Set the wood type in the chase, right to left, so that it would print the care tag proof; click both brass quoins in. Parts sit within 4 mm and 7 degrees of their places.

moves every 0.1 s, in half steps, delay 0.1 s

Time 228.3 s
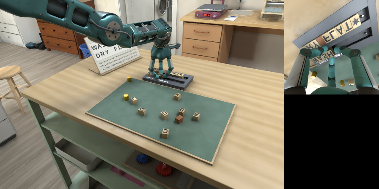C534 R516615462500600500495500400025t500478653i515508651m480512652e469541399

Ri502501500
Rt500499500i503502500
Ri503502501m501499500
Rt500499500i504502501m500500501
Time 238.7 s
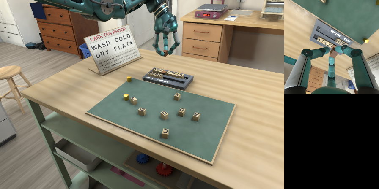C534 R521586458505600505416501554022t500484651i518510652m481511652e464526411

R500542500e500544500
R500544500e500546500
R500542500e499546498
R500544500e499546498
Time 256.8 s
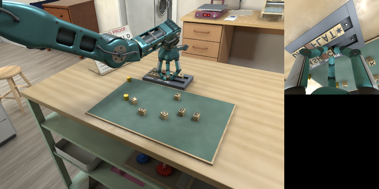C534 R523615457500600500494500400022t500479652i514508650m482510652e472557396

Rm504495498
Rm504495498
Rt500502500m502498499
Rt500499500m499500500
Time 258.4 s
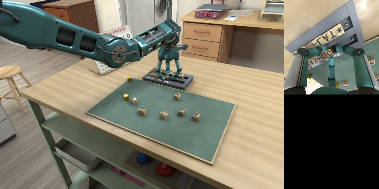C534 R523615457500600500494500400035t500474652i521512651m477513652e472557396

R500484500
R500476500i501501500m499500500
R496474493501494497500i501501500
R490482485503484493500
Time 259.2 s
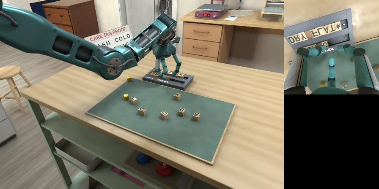C534 R522608451519598502528496404038t500473652i523514652m476514652e468565392

R494496457481410441500
R492496455479412442500
R491494453477414441500
R490494452473416444500
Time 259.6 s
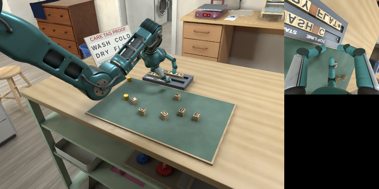C534 R522606442556582515572462442038t500473652i523514652m476514652e458577384

R492492450470418446500
R492490450467420445500
R492490450464420447500
R493492452459422450500
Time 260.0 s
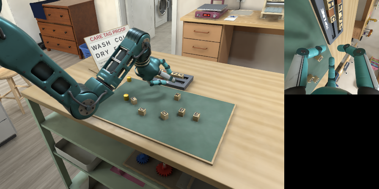C534 R520604431569561539566425500038t500473652i523514652m476514652e448586374

R493496452455424455500
R491502453451424460500
R492506450446426468500
R490512452442426476500
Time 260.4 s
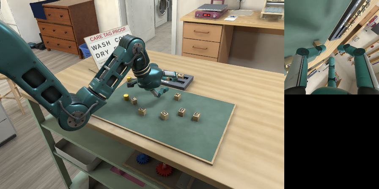C534 R518603421559557557523420555038t500473652i523514652m476514652e442590366

R491512453439428482500
R492512455438428485500
R494508457440428491500
R494508457438430497500
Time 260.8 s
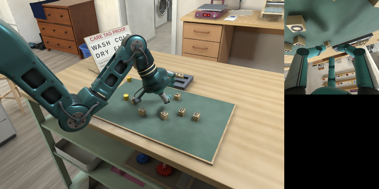C534 R516606411536576554475453584038t500473652i523514652m476514652e443590365

R492508455439430501500
R490506454440430503500
R489506453442434506500
R487508454445438511500
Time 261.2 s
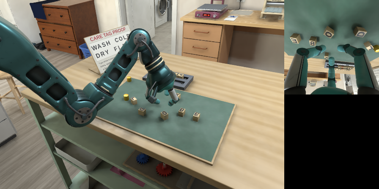C534 R513608400513595527432489573038t500473652i523514652m476514652e447588367

R487508461455448512500
R493506471469462508500
R499506484482478505500
R502508492
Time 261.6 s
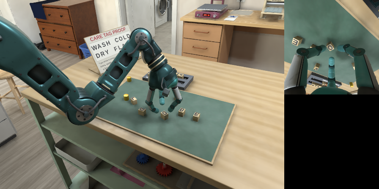C534 R511610392501600501412501547038t500473652i523514652m476514652e448587369

R503506498501498502500
R502504499
R500502500
hold
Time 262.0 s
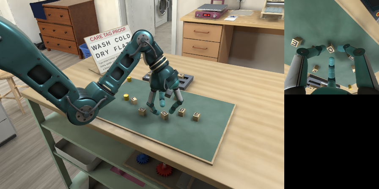C534 R511611391500600500411500545038t500473652i523514652m476514652e448587369

hold
R498502501
R498510501500502500500
R498516501
R498520501
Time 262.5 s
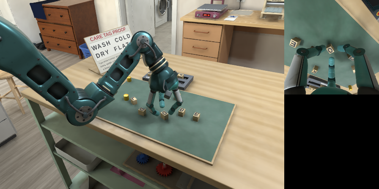C534 R511612391500600500411500546038t500473652i523514652m476514652e448587368

R498522501
R500518500
R500512500t500502500i498499500m502499500
Rt500508500i494496500m507496500
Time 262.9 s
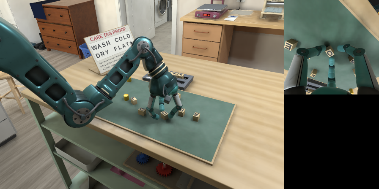C534 R511616391500600500411500546038t500473652i523514652m476514652e446588367

R500502500t500504500i498499500m503499500
Rt500504499i495497498m506497498
Rt500503498i495497498m506497497
Rt500504499
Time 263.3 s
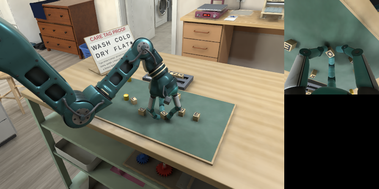C534 R511617391500600500411500546027t500478652i519511651m481511652e446588367

R500498500
R500490500m504498499
R500480500
R500470500
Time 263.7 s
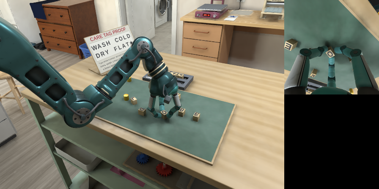C534 R511615391500600500411500546024t500479652i515509650m481511652e446588367

R500462500500502500500
R497466502503506498500
R495476508508514495500
R504482521524530489500
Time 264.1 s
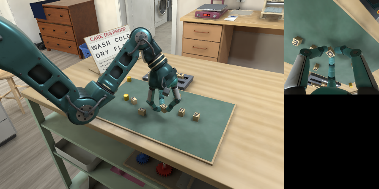C534 R511608392501600502413500549024t500479652i515509650m481511652e448587369

R512484537539548487500
R516490544549558488500
R515494545555564489500
R512496545559566493500
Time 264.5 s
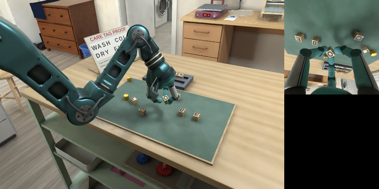C534 R514606400516594528436488576023t500479652i515509650m481511652e448587369

R508496542559566495500
R510492541561568499500
R509490544562570503500
R513488546563570509500
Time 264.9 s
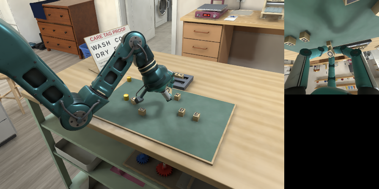C534 R516604410540575553477452585023t500479652i515509650m481511652e444589366

R513488546564572514500
R513488546562574519500
R513488546559574526500
R514494548555576534500
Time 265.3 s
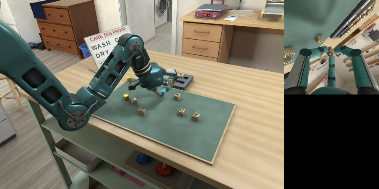C534 R520601421563555554525419553023t500479652i515509650m481511652e442590366

R513500546550576541500
R513506546546578546500
R513510546541578550500
R513512546537580554500
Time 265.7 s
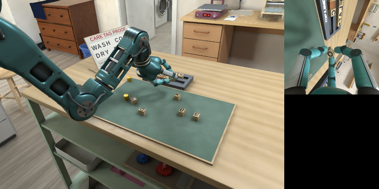C534 R523601431572560535565424496023t500479652i515509650m481511652e447587373

R513512546534580557500
R515510545530582557500
R514508544526586559500
R513508542524588560500
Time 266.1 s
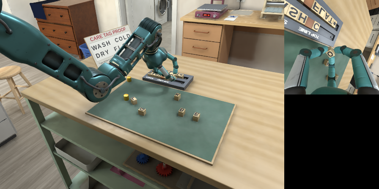C534 R525604440556582511568461438023t500479652i515509650m481511652e458578383

R510508538524588560500
R507508536521584558500
R504510533516578554500
R507510526510562541500
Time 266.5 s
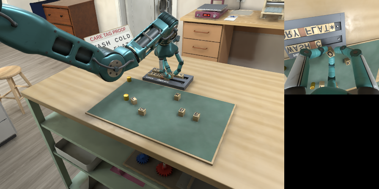C534 R526607449517598500525496403023t500479652i515509650m481511652e469565390

R511508521506546527500
R512508516500526512500
R509510511498510501500
R503508505499502498500
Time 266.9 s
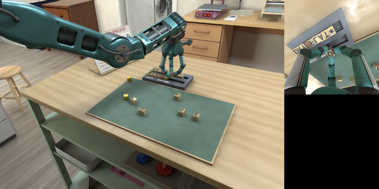C534 R527609453500600500496500400023t500479652i515509650m481511652e475556394

hold
R502500499
R502502499
hold
R500500500
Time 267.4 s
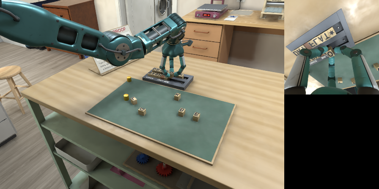C534 R528610454500600500495500400023t500479652i515509650m481511652e475555395

Rt500504498m503497499
Rm503497499
R500500500500502500500m503497498
R502502499500504500500t500503499m504496498
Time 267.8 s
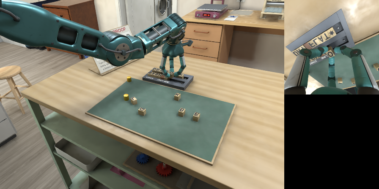C534 R528610454500600500495500400023t500480652i515509650m481511652e475555395

R503506501500506500500
R503508501
R501510502500502500500
R500510500
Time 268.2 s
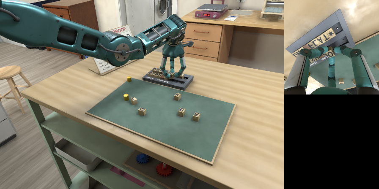C534 R528611454500600500492500400023t500479652i515509650m481511652e475555395

R500510500
R500512500
R500512500
R500510500
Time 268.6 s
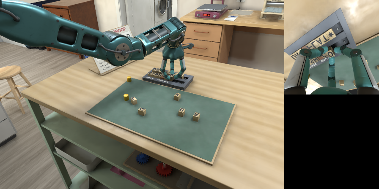C534 R528613454500600500492500400023t500479652i515509650m481511652e475555395

R500510500
R497508502
R493504507
hold
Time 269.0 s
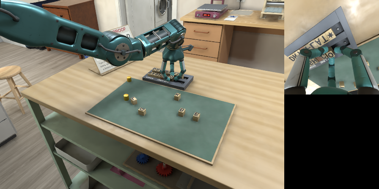C534 R528615454500600500492500400023t500480652i515509650m480511652e475555395

hold
Rt500501499m504497499
Rt500502499m504497498
Rt500501499i501500500m503498499
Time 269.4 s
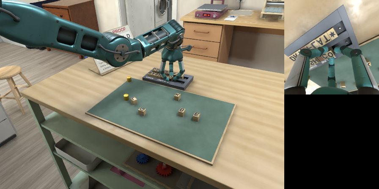C534 R527615454500600500492500400024t500480652i515509650m481511652e474556395

Rt500501500m501499500
Rt500500501m499500500
R498498501t500499500i501501500m499501500
R500496500t500501500i499500500m500500499
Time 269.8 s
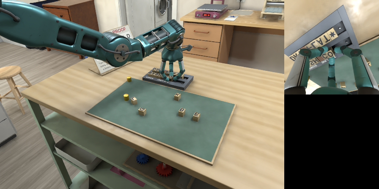C534 R527615455500600500492500400025t500479652i516509650m480512653e474556395

Rt500500499i501500500m500500499
R500498500t500497500i503501500m498501500
Rt500496499m497502500
Rt500497500
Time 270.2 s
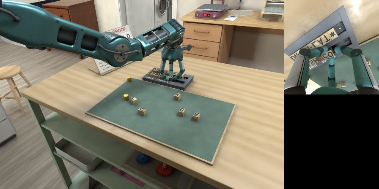C534 R527615455500600500492500400027t500478652i516509650m479512652e474556395

Rt500498500i503502501m499501500
Ri504502502
R500496500t500499501
R500488500
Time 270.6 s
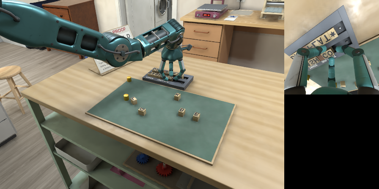C534 R527615455500600500492500400034t500475652i520512651m477513652e474556395

R500480500
R499476498t500499500i501501500
R490478492499498503500i502501500
R479486482498496504500
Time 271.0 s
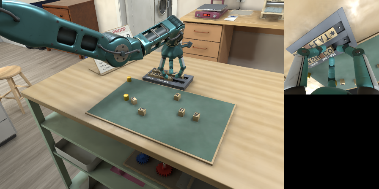C534 R527611455500600500492500400036t500474653i522513652m477513652e474556395

R462494467499496506500
R445496455500496504500
R429498441499494503500
R421500432498494501500
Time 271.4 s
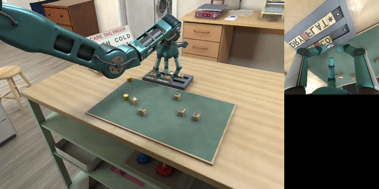C534 R519609448498600500495500400037t500473652i523514652m477513652e469565390

R414502425498496501500
R409504421498498501500
R409506421497498499500
R410506422
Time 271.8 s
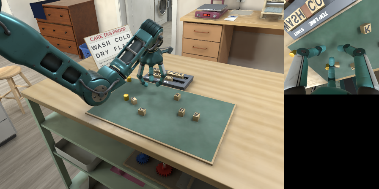C534 R501609433498600500498500400038t500473652i523514652m477513652e455581378

R426504436497500499500
R445504452499502498500
R466506472500502500500
R484506489501502502500
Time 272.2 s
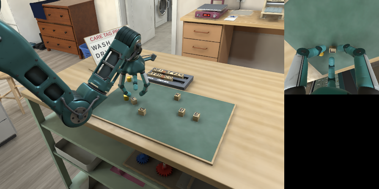C534 R485609419501600500498500400038t500473652i523514652m477513652e442590368

R496504498
R499504498
hold
R500502500
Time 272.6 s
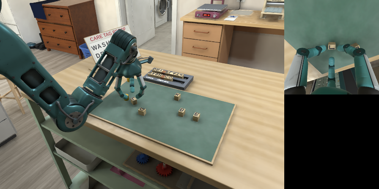C534 R483611417500600500497500400038t500473652i523514652m477513652e439591366

hold
hold
R500508500499504498500
R499518498499506498500
R499522498
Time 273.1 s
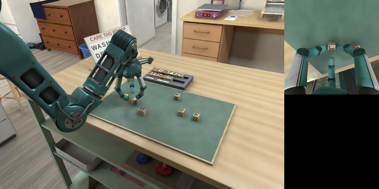C534 R483611417500600500496500400038t500473652i523514652m477513652e439591366

R500522500
R500518500
R500512500t500503500i498499500m502499500
R500506500t500508500i494496500m507496500
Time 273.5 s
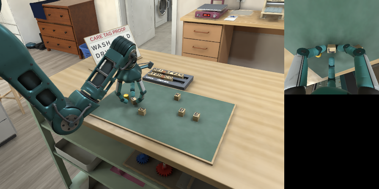C534 R483616417500600500494500400038t500473652i523514652m477513652e437592364

Rt500504500i498499500m502499500
Rt500504498i495497498m505497498
Rt500504498i494497498m505497498
hold
